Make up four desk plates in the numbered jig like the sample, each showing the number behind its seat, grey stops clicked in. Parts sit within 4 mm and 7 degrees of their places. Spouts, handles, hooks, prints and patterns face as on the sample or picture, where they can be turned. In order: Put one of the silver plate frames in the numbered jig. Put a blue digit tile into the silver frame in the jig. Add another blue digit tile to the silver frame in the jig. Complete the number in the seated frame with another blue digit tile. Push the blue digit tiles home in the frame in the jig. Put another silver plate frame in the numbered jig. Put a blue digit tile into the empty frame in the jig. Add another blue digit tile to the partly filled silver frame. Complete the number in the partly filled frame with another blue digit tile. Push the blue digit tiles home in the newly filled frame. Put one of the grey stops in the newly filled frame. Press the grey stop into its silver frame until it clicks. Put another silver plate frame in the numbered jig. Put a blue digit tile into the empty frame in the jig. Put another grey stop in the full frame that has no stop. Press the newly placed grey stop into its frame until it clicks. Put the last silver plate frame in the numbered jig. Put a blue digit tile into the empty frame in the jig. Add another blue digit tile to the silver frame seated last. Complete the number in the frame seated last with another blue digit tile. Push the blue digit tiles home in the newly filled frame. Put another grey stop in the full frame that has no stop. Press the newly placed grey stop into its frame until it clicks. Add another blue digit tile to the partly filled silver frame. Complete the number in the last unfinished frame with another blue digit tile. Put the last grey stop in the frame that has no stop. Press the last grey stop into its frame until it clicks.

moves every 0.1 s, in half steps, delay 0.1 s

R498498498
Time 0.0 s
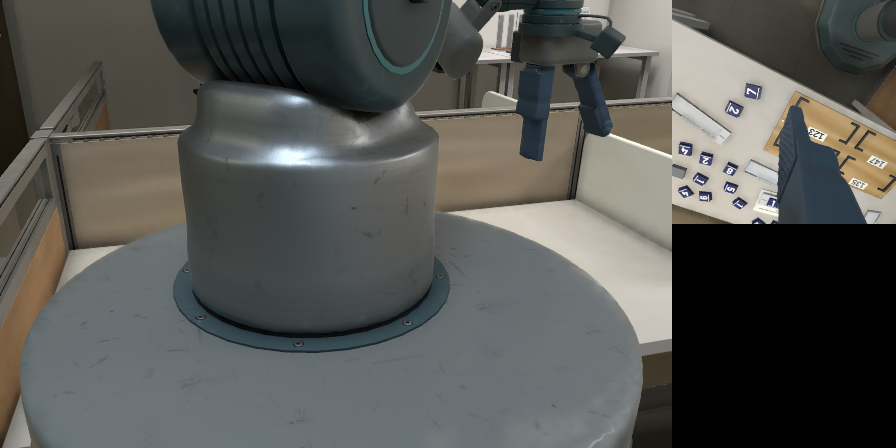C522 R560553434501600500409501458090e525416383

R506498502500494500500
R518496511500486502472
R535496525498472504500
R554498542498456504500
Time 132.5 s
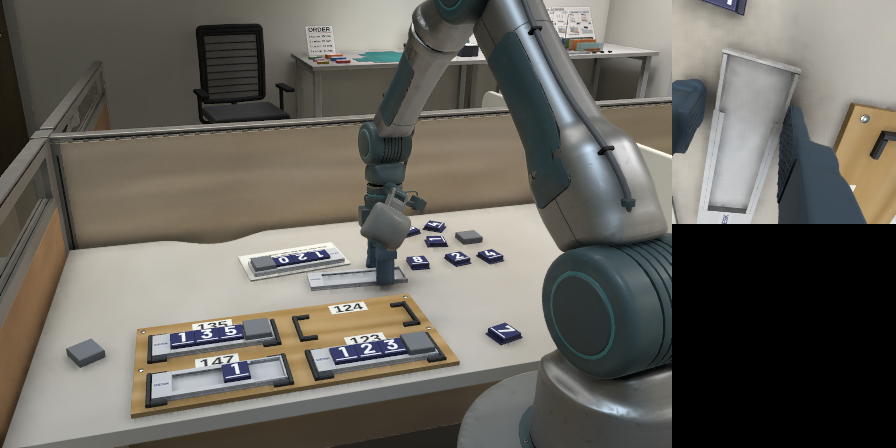C522 R520633503502599489518489402054e544502447

hold
hold
R500498498500500500490
hold
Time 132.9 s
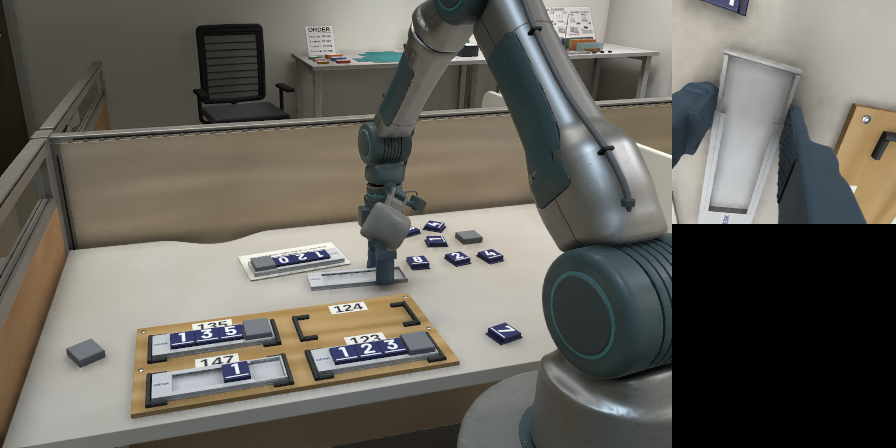C522 R520633503502599489518489402053e544502447

hold
R500480496
R500462492
R501450478500498500500
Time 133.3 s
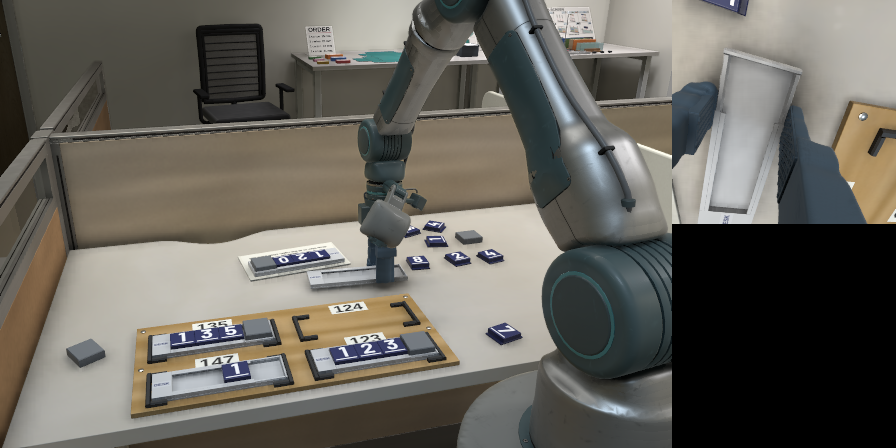C522 R520629502502599489518489402053e545500445

R500450460
R497460434500496500500
R495474414500496500500
R496488398500494500500
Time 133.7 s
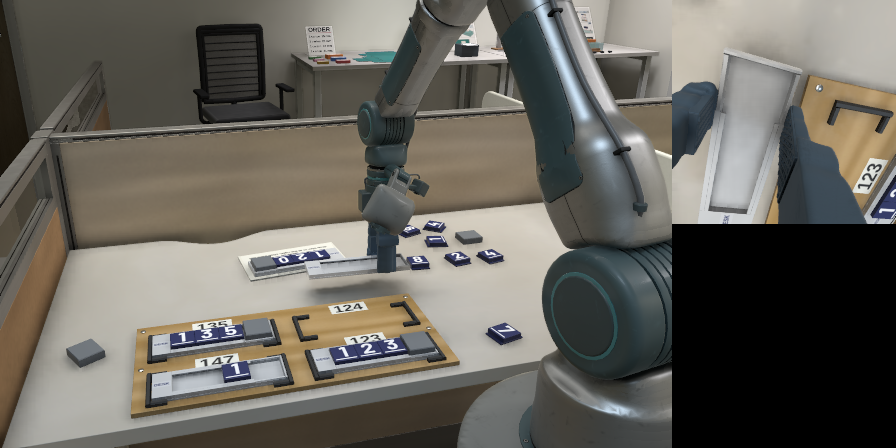C522 R520621489502599490520489403053e546491434

R496500392498494500500
R496514402498494500500
R497522418498496500500
R498526440
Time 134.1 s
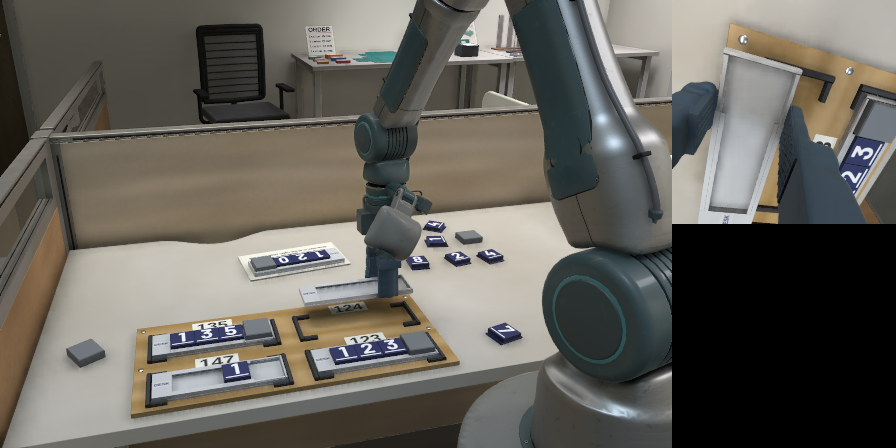C522 R519624469503599490524489404053e546486424

R500522460498498500500
R499512480
hold
R502498498
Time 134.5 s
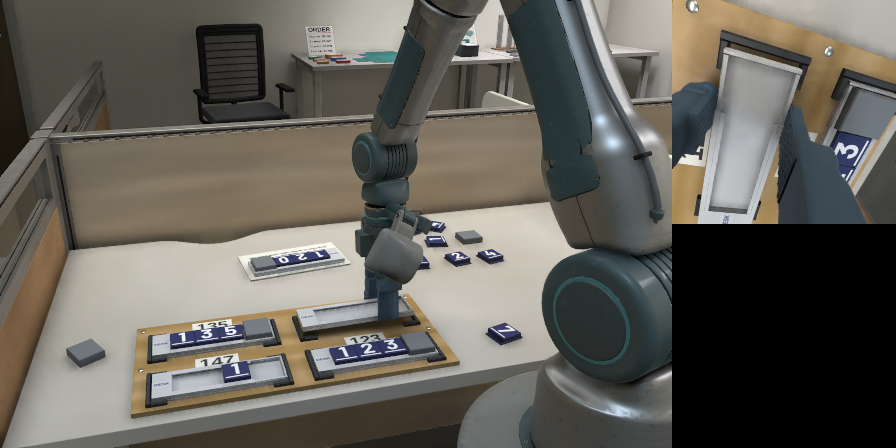C522 R518627463503599489525488404053e544486423

hold
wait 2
R500500500
R502504498
R502510498
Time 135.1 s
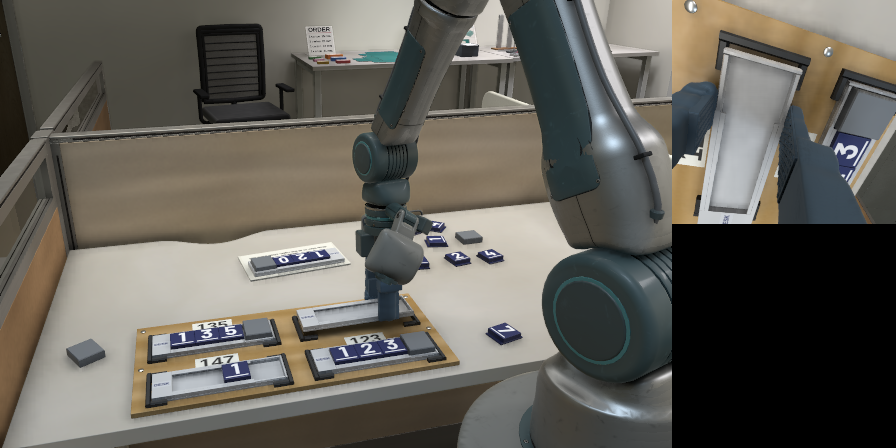C522 R518628463503599489525488404053e544486424

R502516498
R500512498
R500504500500500500510
R500500498500500500508
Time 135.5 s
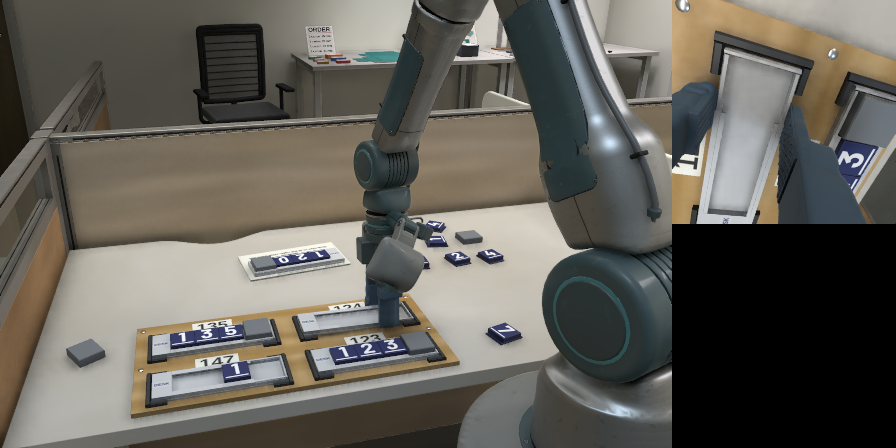C522 R519630463503599489525488404053e543487426

hold
hold
hold
hold
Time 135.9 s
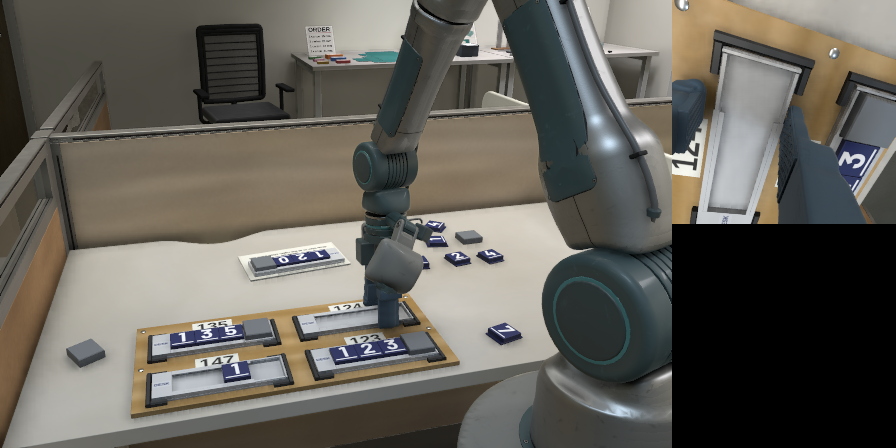C522 R518631463503599489525488404061e543487426

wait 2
R502480498500502500500
R504462502500504500483
R509450520500514500500
R516452543498526500500
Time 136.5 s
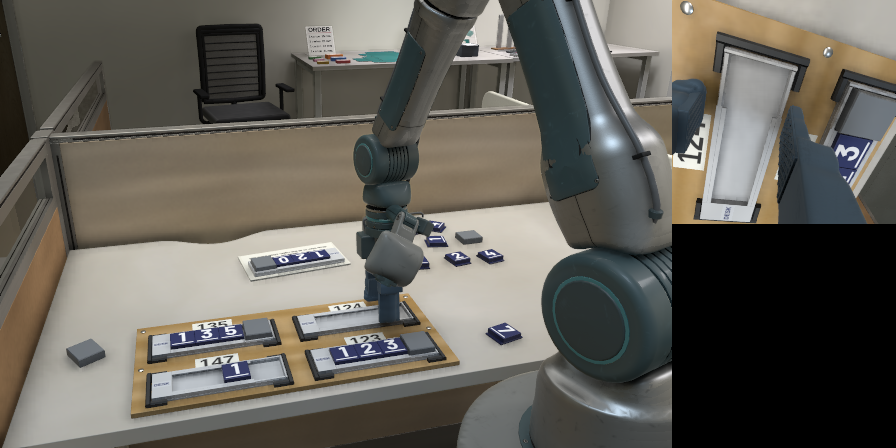C522 R519626464503599489522488403061e546485422

R523462571498542500500
R530474595498556500500
R537486614498566500500
R539492622498572500500
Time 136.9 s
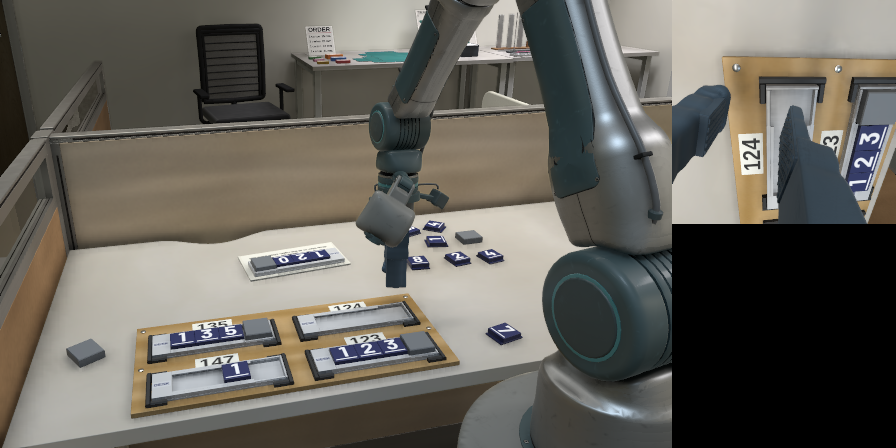C522 R524618481498599486487486402044e551488430

R541496622500574500500
R541498622500574500500
R539498624500574500500
R539500626500572500500
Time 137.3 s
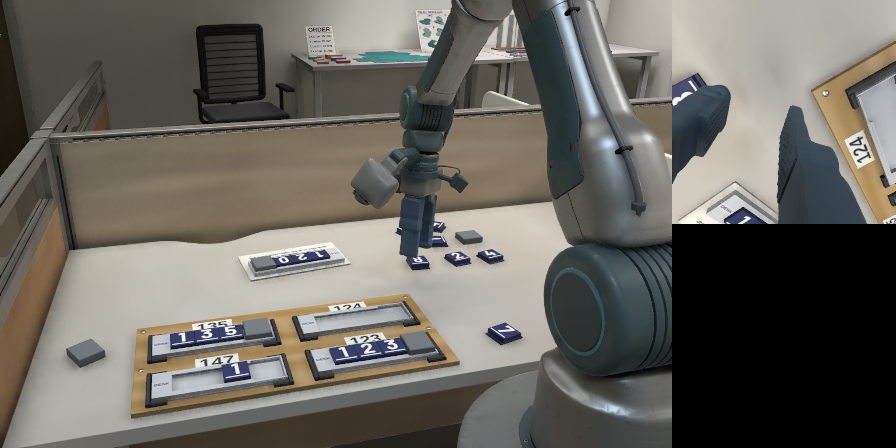C522 R533618508490599487437484424044e557497445

R539504624502572500500
R539510620502572502500
R534518607502566502500
R528524593502556500500
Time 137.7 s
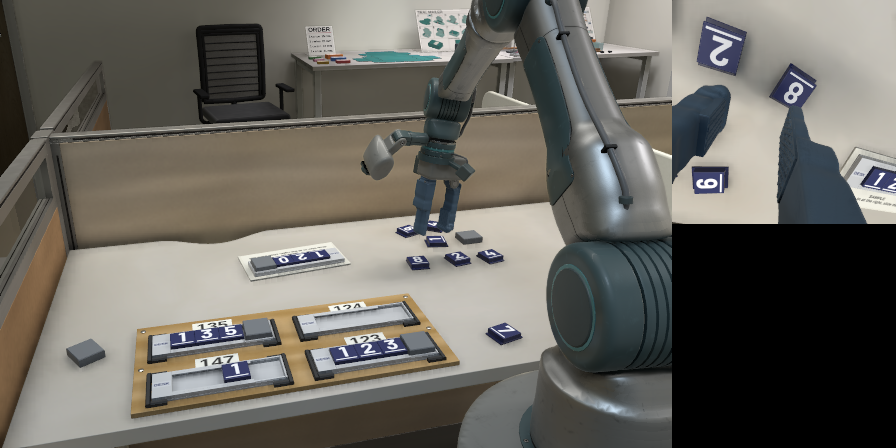C522 R542619535484598493407482468044e562510459

R517526567504540500500
R510524540504524500500
R503514518504512500500
hold
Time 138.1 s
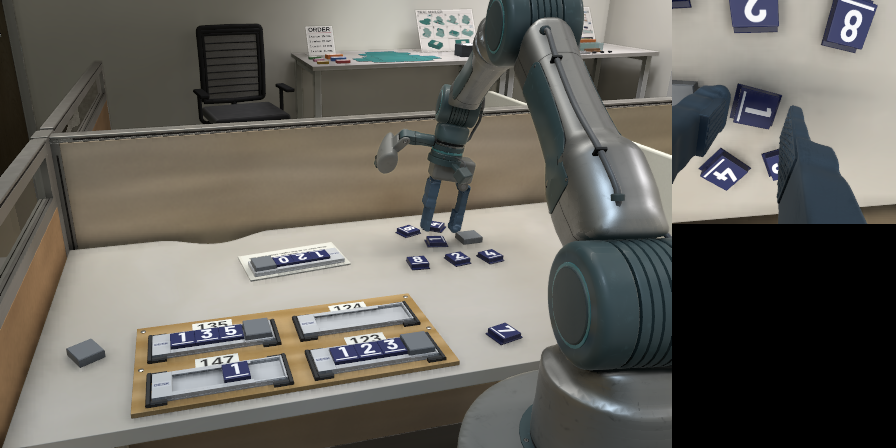C522 R546625548482598498402482494044e564518465

hold
hold
hold
hold
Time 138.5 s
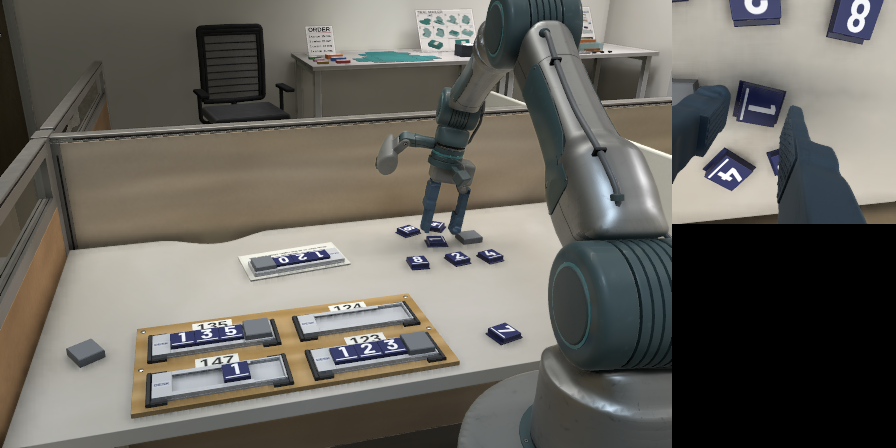C522 R546625549482598499402482494044e564518465

R498496498
R496496496
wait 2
R500496498
hold
R500502498
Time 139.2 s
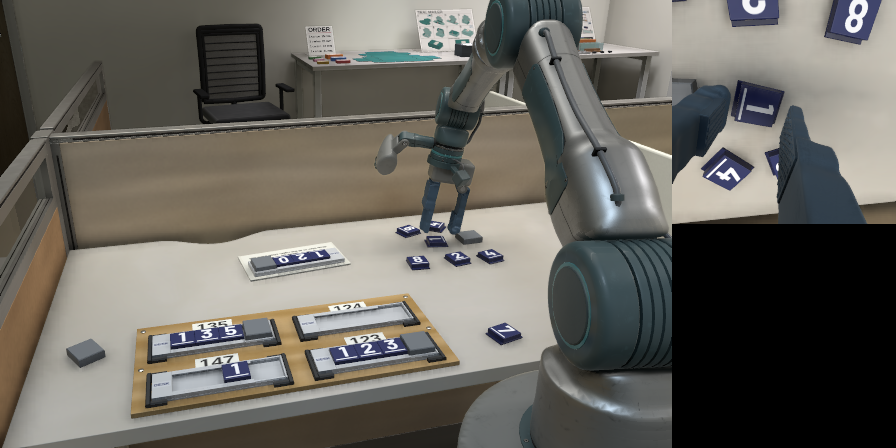C522 R546625548482598499402482494044e564517465

R500514498
R500524498
R500526498
R500520496
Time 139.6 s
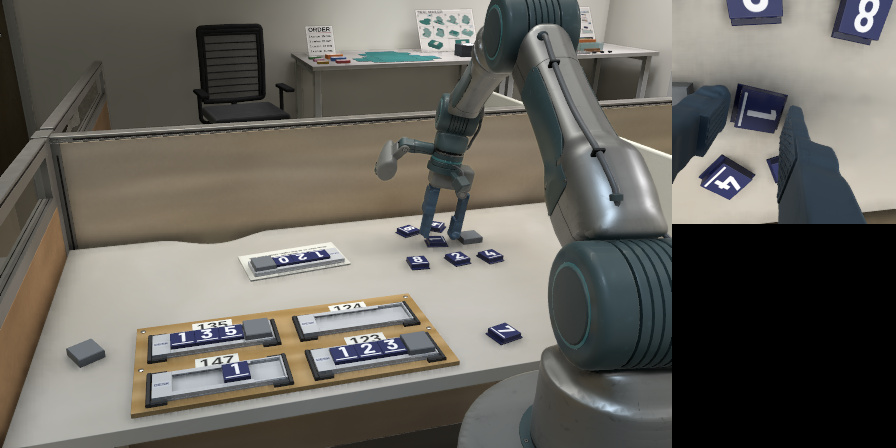C522 R546630549482598499402482494044e564520466

R500510496
R500500498500500498485
R502498498
R500498498500500500500
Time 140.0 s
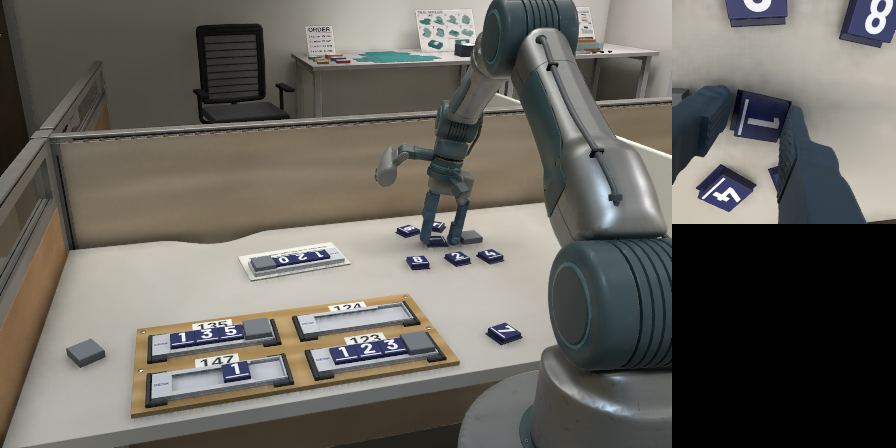C522 R546632548483599499402483494035e564520467

hold
R500498498
R500498498500500500492
hold
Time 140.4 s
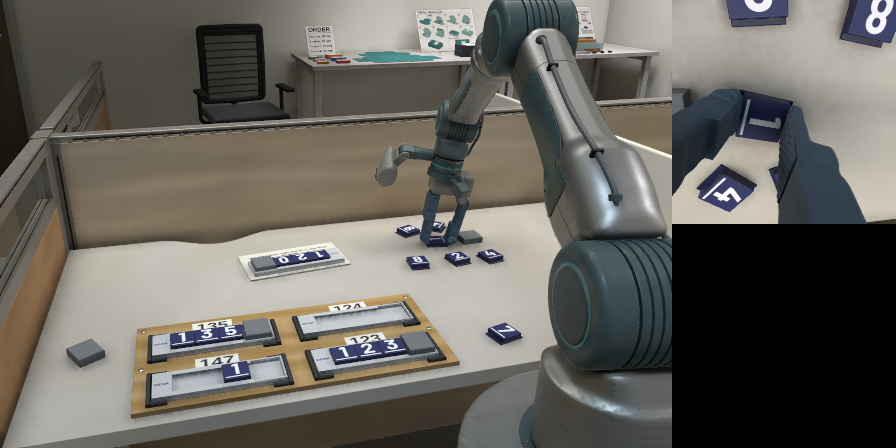C522 R546632548482598499402482494034e564521467

hold
hold
R498478496
R498458492500502500500
R493444478500510498500
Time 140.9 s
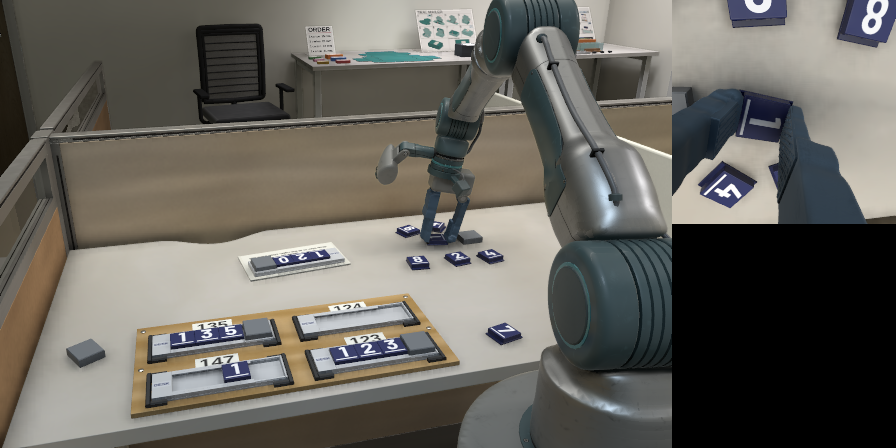C522 R546627548482598499402482495034e564518465

R486448457500522498500
R475456435500534498500
R469468417498544498500
R466480403498552496500
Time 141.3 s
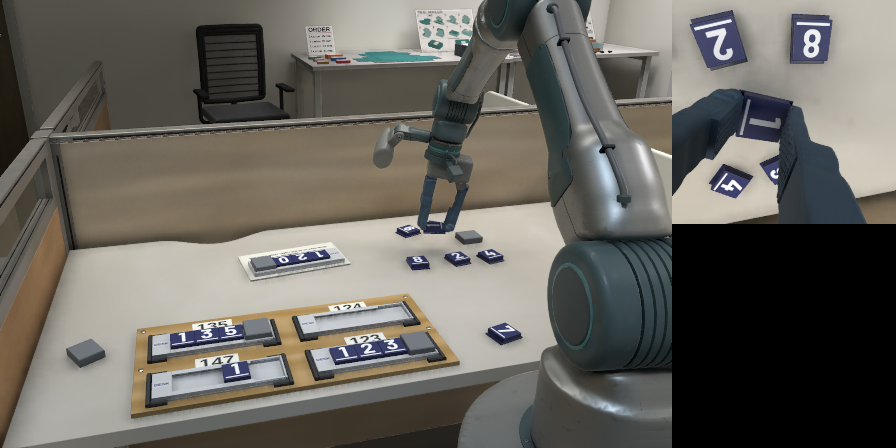C522 R542619535484599503403484519034e562504453

R462490394498556496500
R462494390498556496500
R462496390498556496500
R462496392496558496500
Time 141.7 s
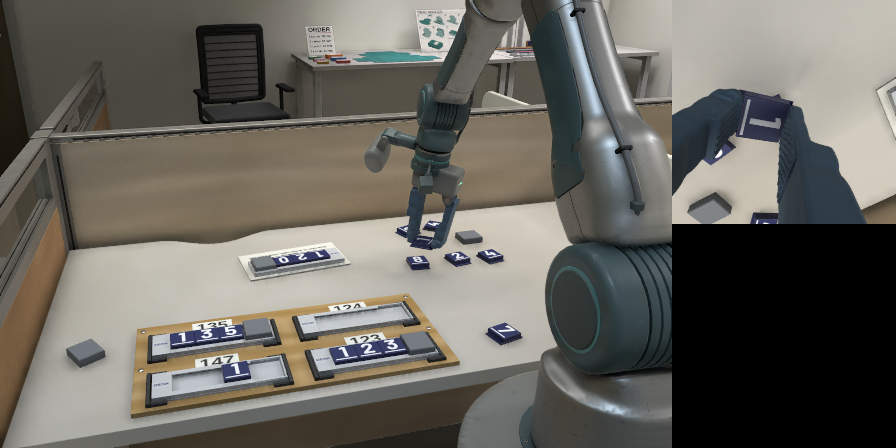C522 R533618512489599509419486557034e557491437

R462498392496558498500
R462502392496558498500
R462506394496556498500
R466514405496550498500
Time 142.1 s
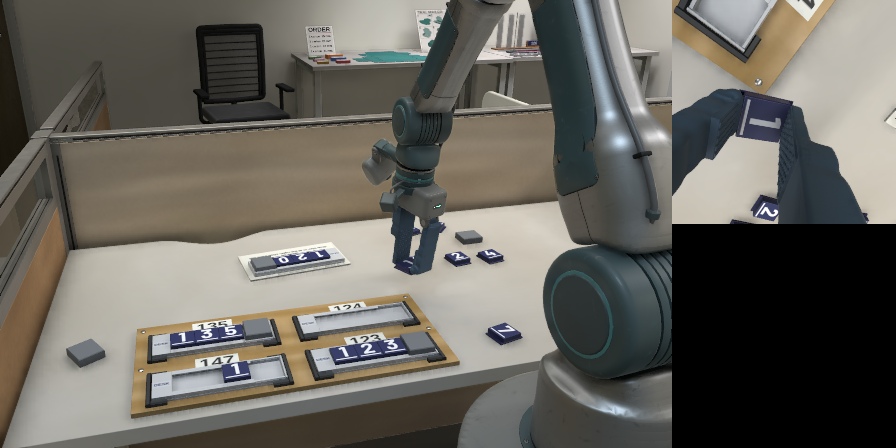C522 R525619489495599510451488586034e553484424

R473520421496544500500
R480522441496532500500
R488518461498520500500
R495510482498510500500
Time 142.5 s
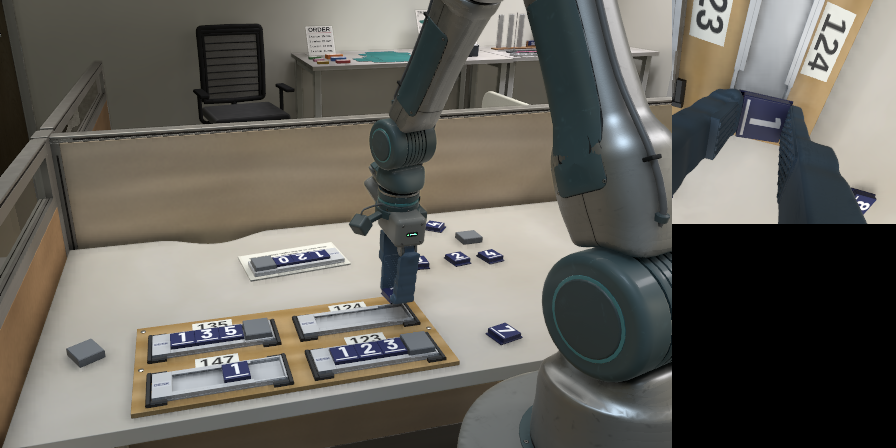C522 R520623476498599510473490596034e549483420

R500502494
hold
hold
hold
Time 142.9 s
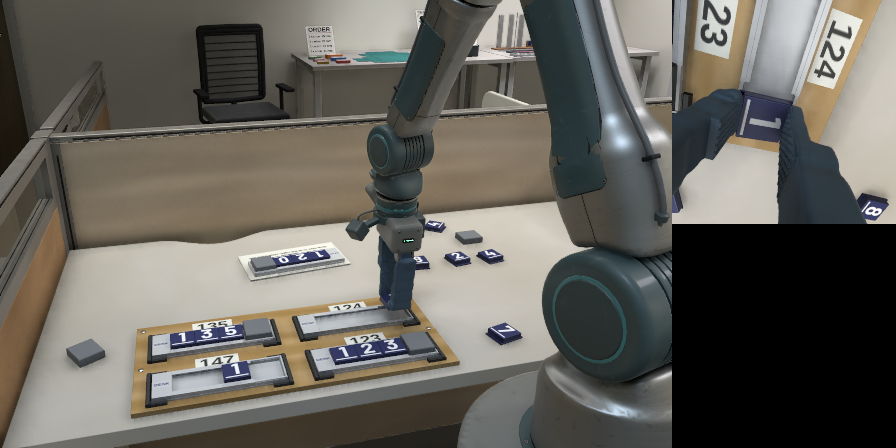C522 R520624475498600509475491596034e549483420

hold
R502498500
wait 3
R502506500
R502514502
R500520502
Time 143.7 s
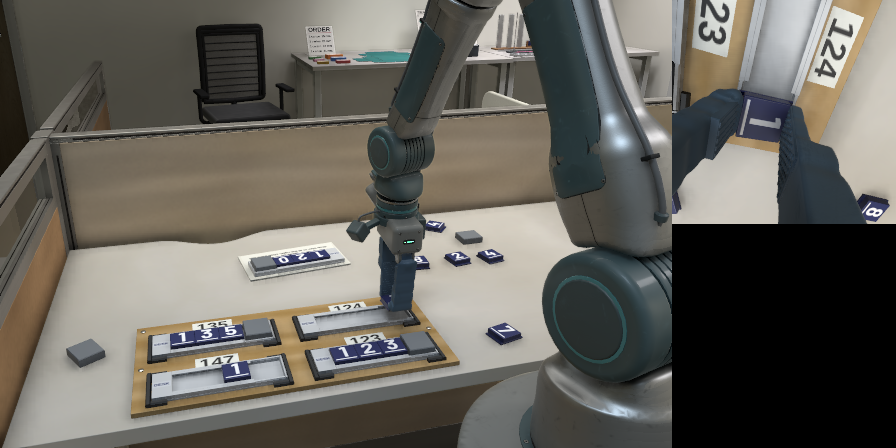C522 R520626476498600509475491596034e548484422

R500518502
R500510500
R500502498500502500510
R500498498500502500509
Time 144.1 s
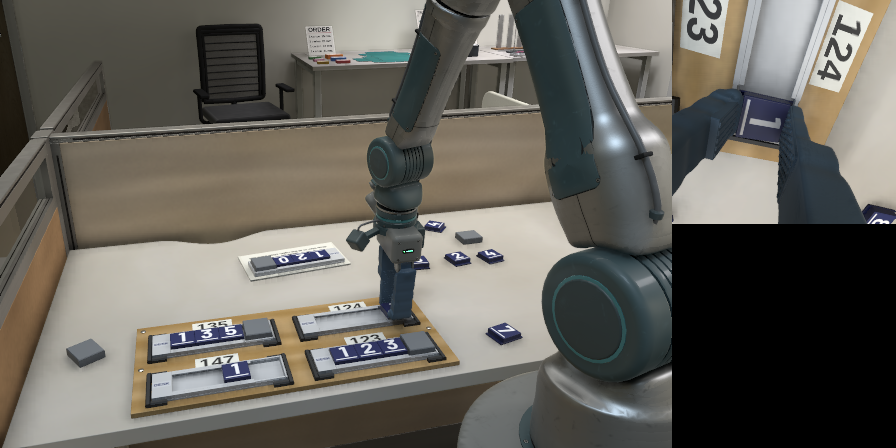C522 R520629476498600509475491596034e547485424

hold
hold
hold
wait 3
R512490500
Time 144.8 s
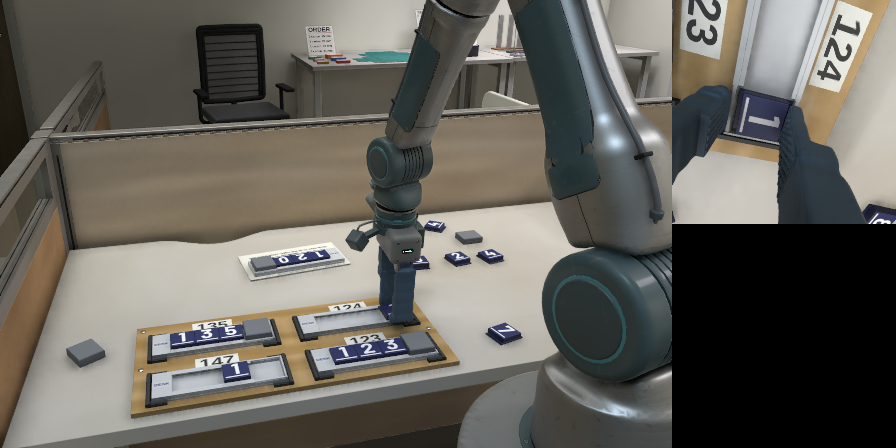C522 R520629476498600509476491597044e547485424

R524486501
R544488494
R559496484
R547502480
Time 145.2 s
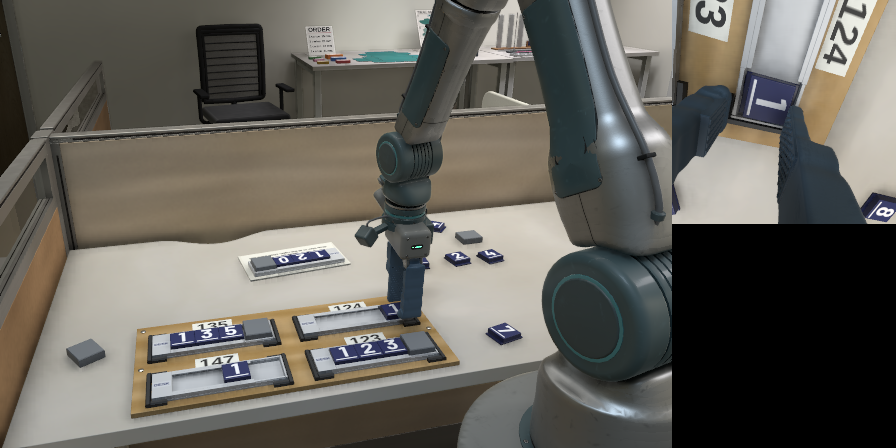C522 R527627475498600509476491597044e552483422

R521508481502500500500
R497506486
R480500491
R466498491
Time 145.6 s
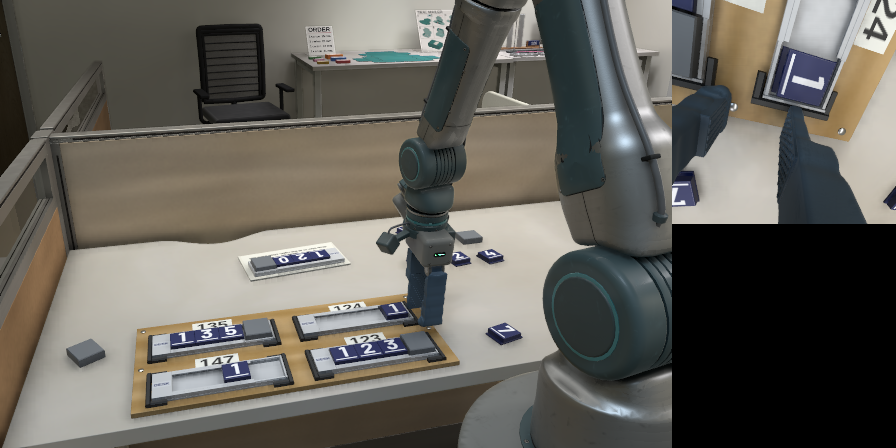C522 R530628472497599510476490596044e552483421

R456498488
R455498486
R459498486
R474498491
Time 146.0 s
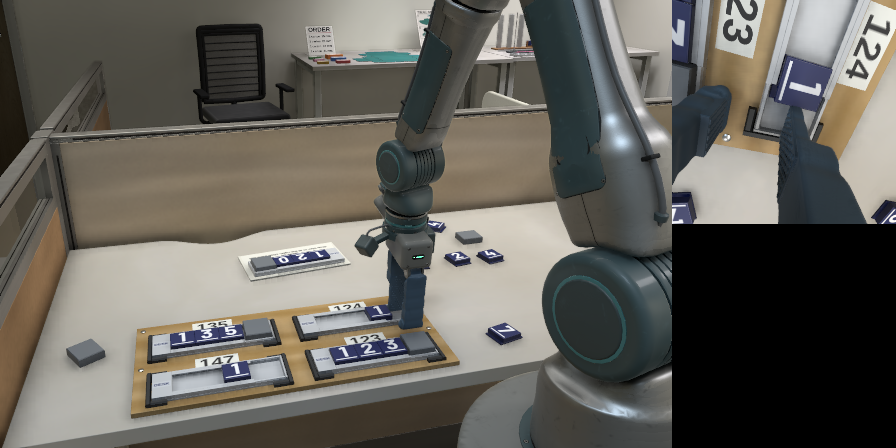C522 R521628470498600510476490596044e547484420

hold
hold
hold
R508482502
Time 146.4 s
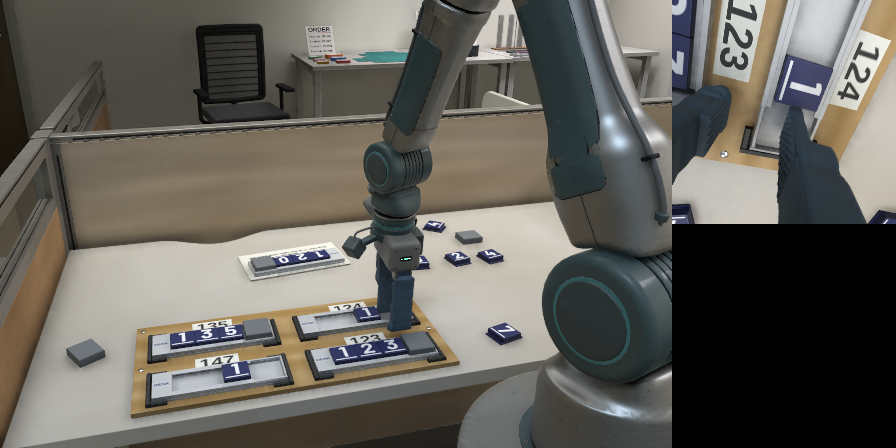C522 R519628469498600510476490596044e546484420

R516468509
R523460521500498500500
R526460539502496500500
R535468563502496500500
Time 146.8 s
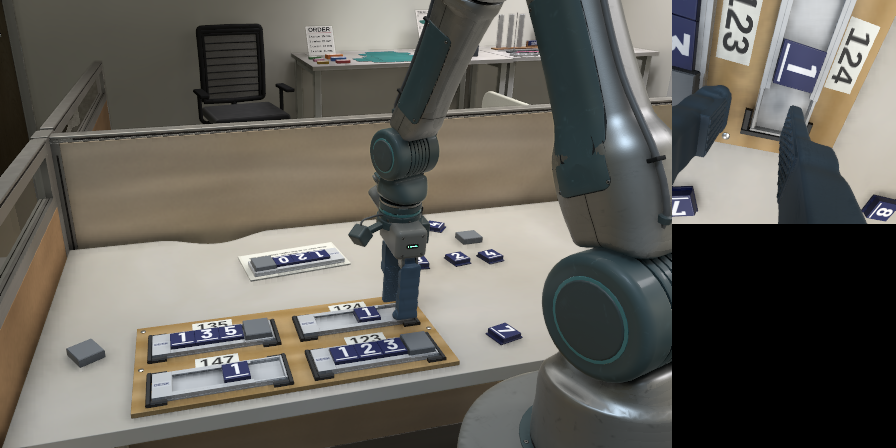C522 R522622473497599510475490596044e551481417

R547478582502494500500
R558488596504492502500
R562492605506492502500
R562496609506492500500
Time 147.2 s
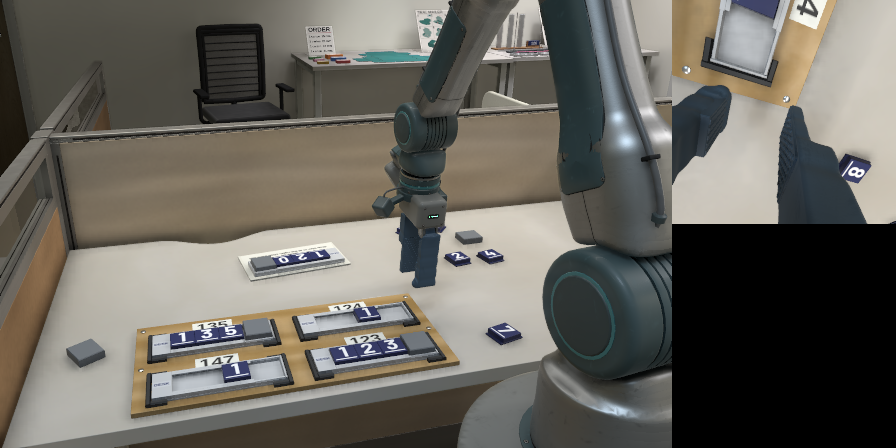C522 R533618492496599511470488595044e557484425

R562498609504492500500
R562504607504494500500
R562510605506494500500
R554518594506494500500
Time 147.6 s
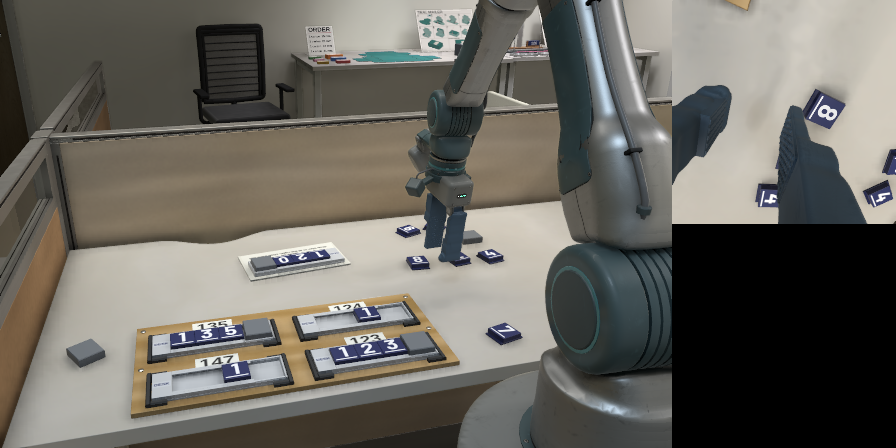C522 R547618516494599513465486592044e562492439

R545524580506494500500
R532526557
R521524535504498500500
R507514514
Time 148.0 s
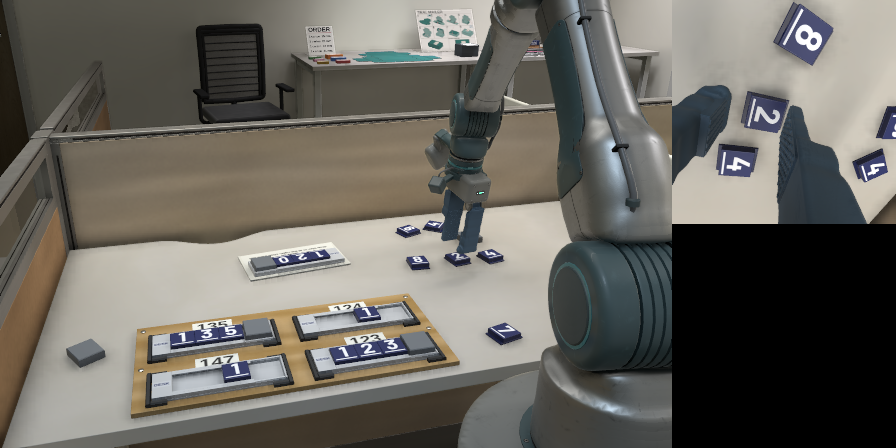C522 R556624531493599515462484591044e566500449

R502504502
hold
hold
hold
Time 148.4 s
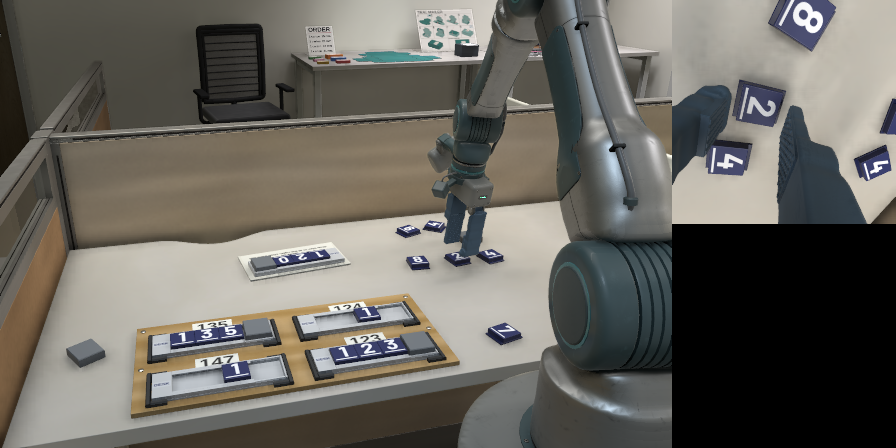C522 R556625533493598516461482590044e566500450

hold
R498496498
R496496496
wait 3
R500508498
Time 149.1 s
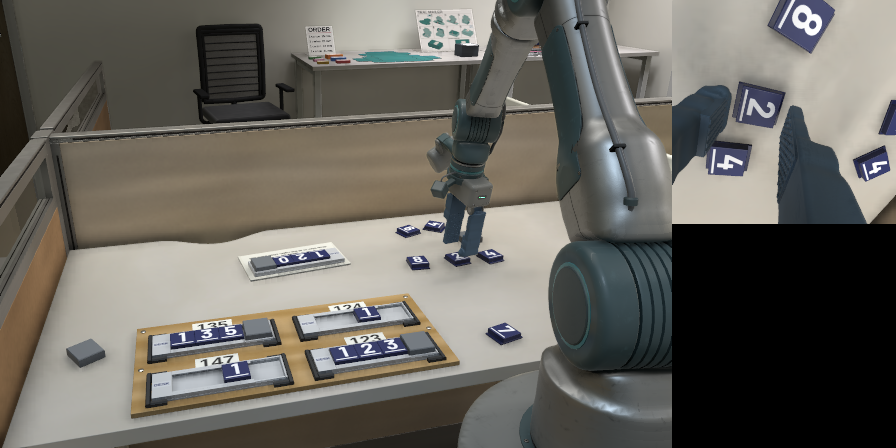C522 R556625532493598516461482590044e565500450

R500520498
R500526498
R500524498
R500516498
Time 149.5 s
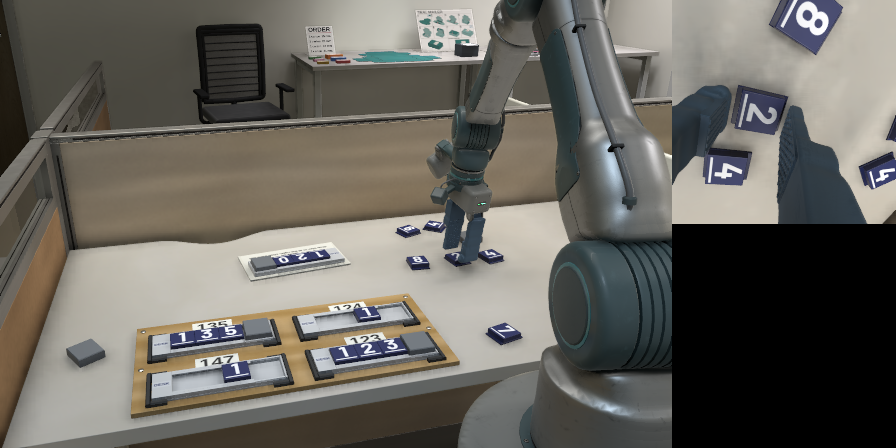C522 R556630532493598516461483590044e565502452

R500504498500500500485
R500498498
R500498496
hold
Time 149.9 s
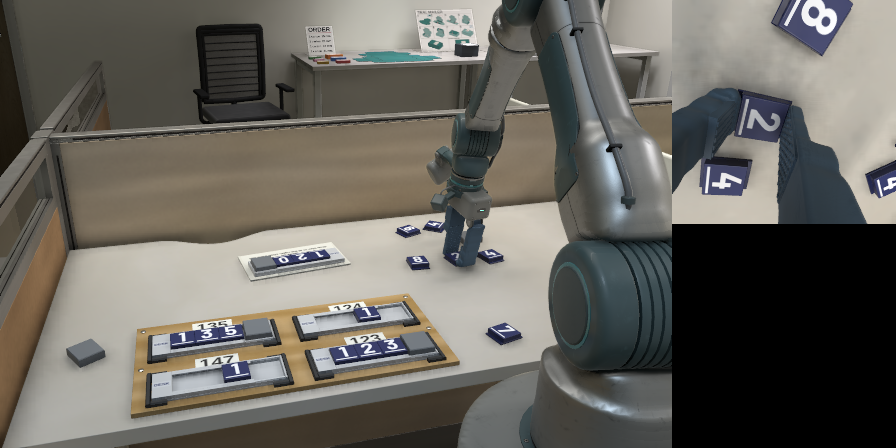C522 R556632532493598516461483590035e565503453

hold
R498498498500500500492
hold
hold
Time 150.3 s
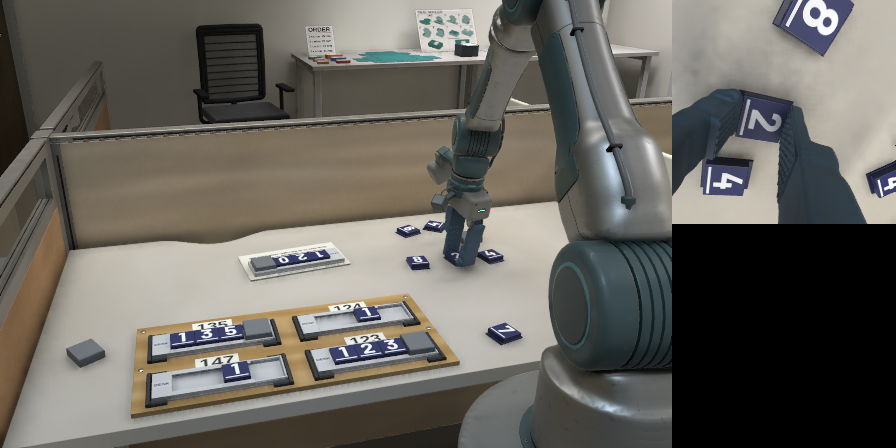C522 R556632532493598516461483591035e565503453

R500498498
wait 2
R498478496
R496458492
R487446479
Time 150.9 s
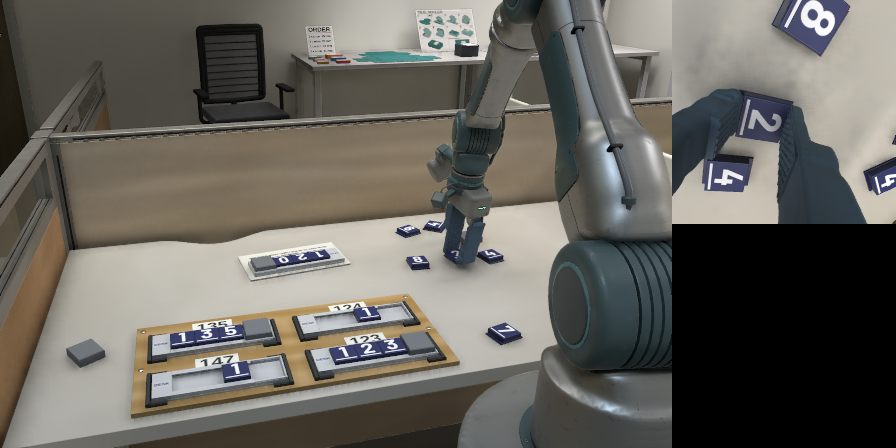C522 R556628532493598516461483591035e565501450

R477446463498502498500
R462456440496504498500
R449470422496506500500
R442482410496508500500
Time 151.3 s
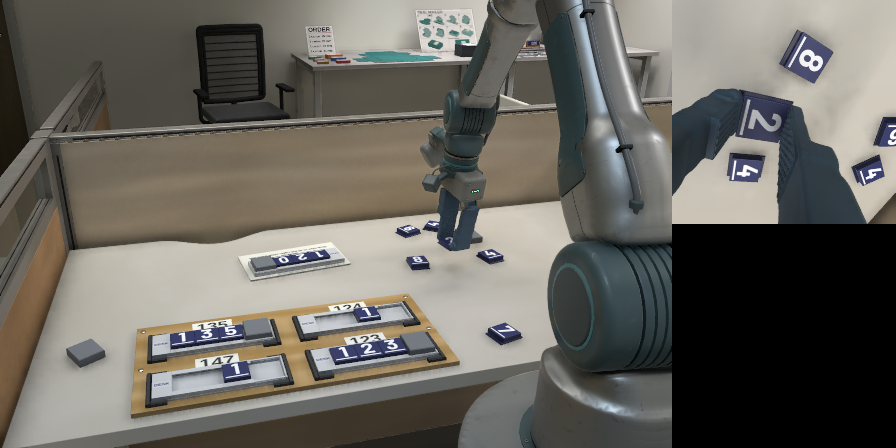C522 R548619520494599515464484592035e562492440

R440488401496508498500
R438494399496506498500
R438498399494506500500
R438502401494508500500
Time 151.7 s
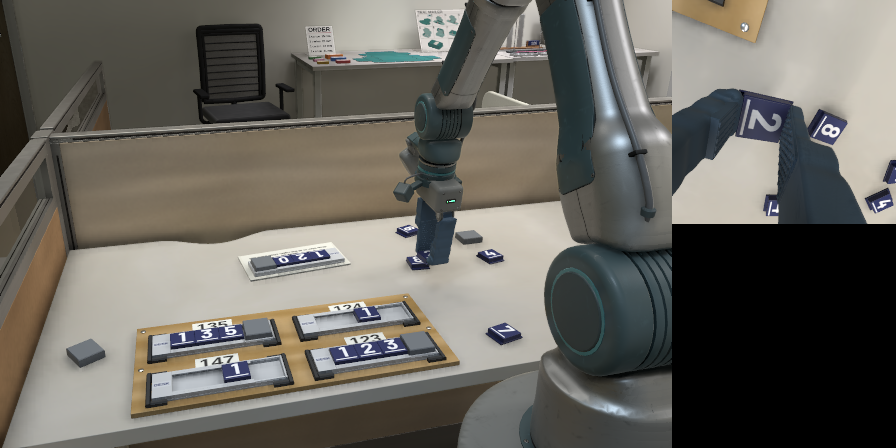C522 R535618499496599513469487594035e556485427

R438508403494508500500
R444514412496506500500
R453518424496506500500
R468522447
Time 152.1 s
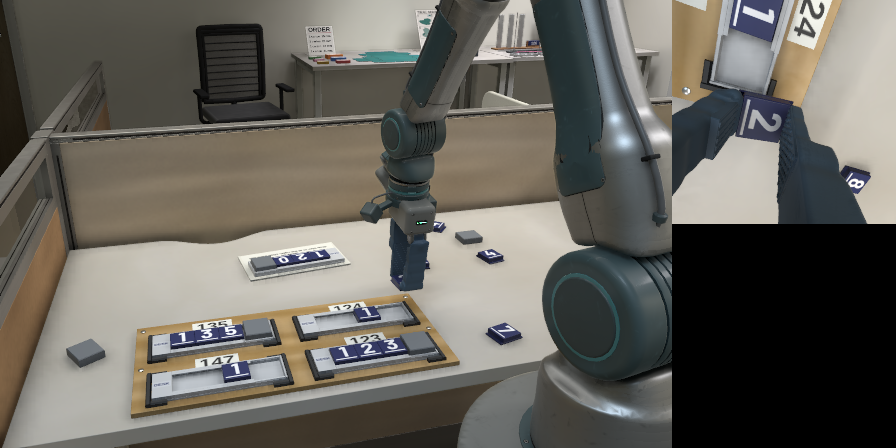C522 R523621480498599511474489596035e551483420

R479520465
R491512484
R498502494498502500500
hold
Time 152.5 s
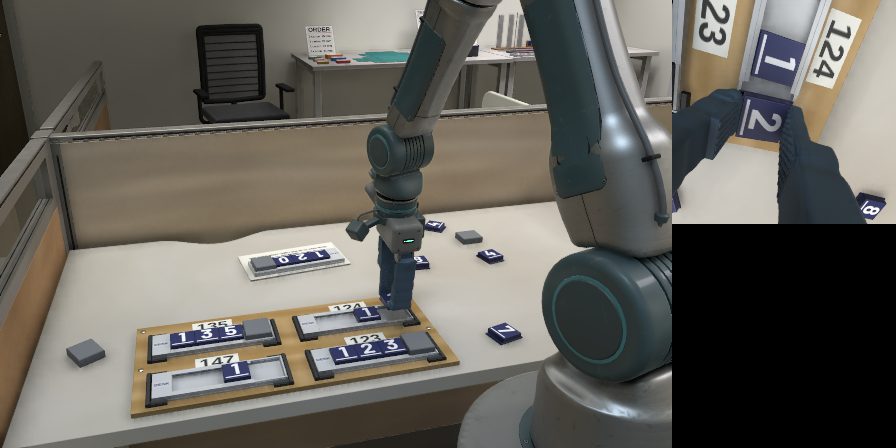C522 R520624475498600509475490596035e548483420

R502498500500500500500
hold
R500506500
R500514502
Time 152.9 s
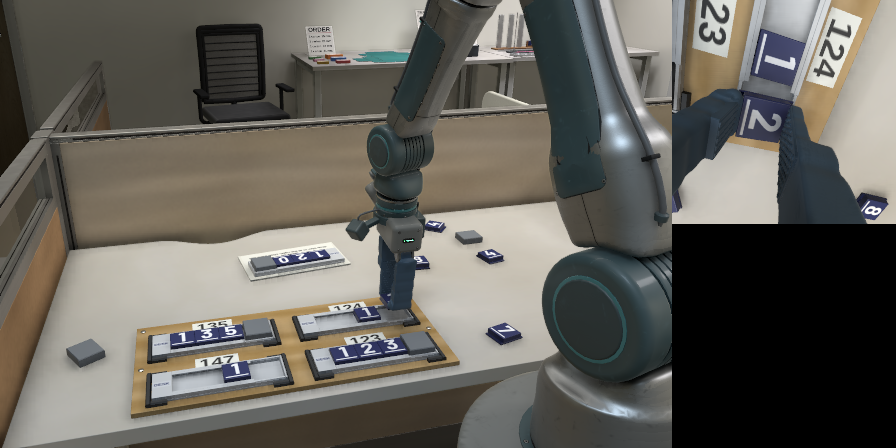C522 R520625476498600509475490596035e548484421

R502518502
R502518500
R500512498
R500504498500500500510
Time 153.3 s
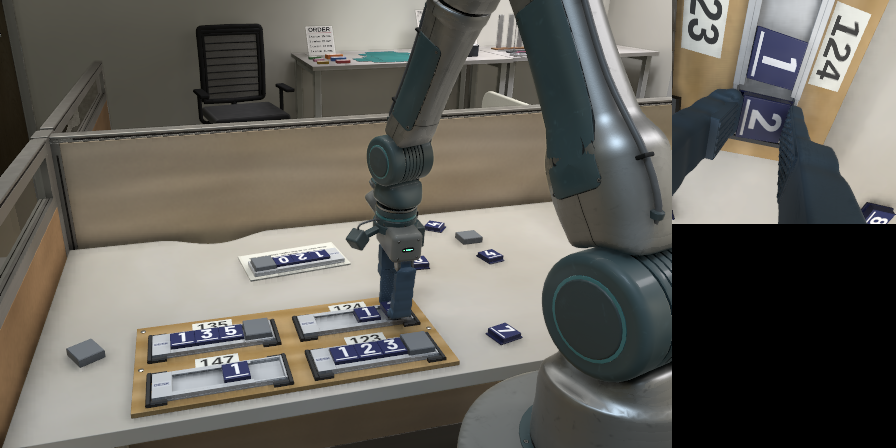C522 R520629476498600509475491596035e547485424

R500498500500500500509
hold
hold
R502498498
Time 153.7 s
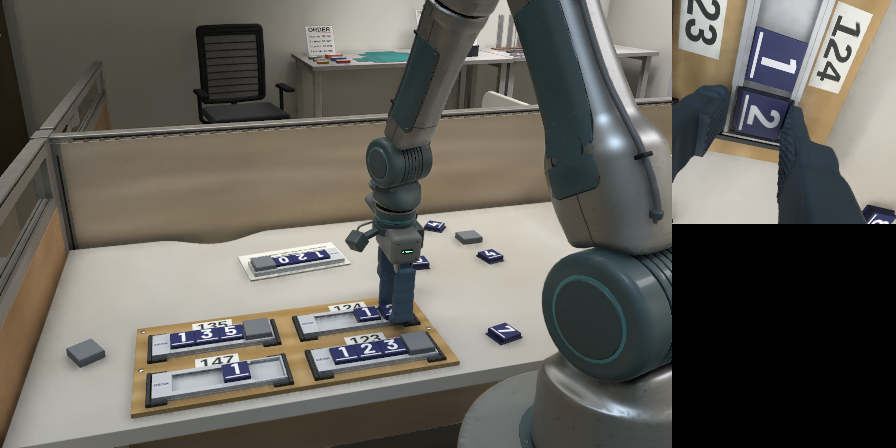C522 R520629476498600509475491596045e546486424

hold
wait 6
R502498500
hold
hold
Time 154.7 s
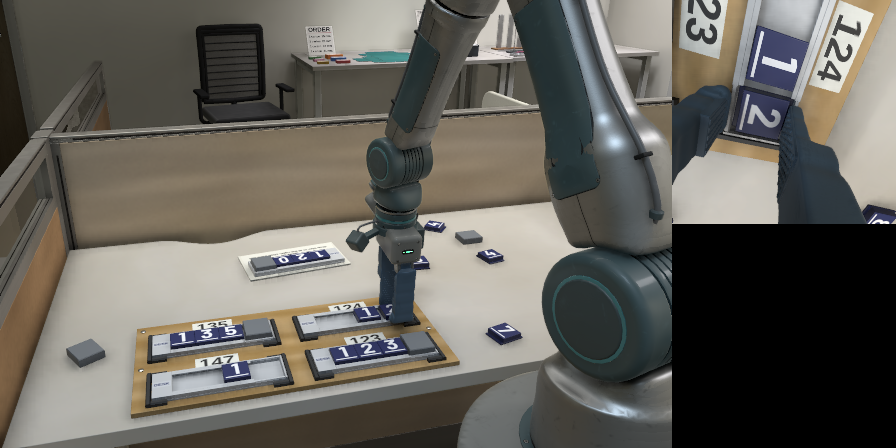C522 R520629476498600509475491596044e547486424

hold
R512490500
R524484501
R544486492
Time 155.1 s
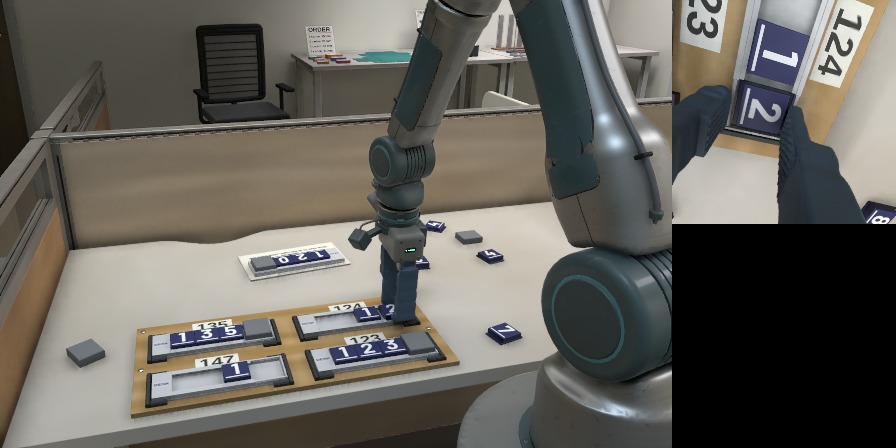C522 R523627477498600509475491596044e548485423

R559496482
R545504480
R521508483
R497506486
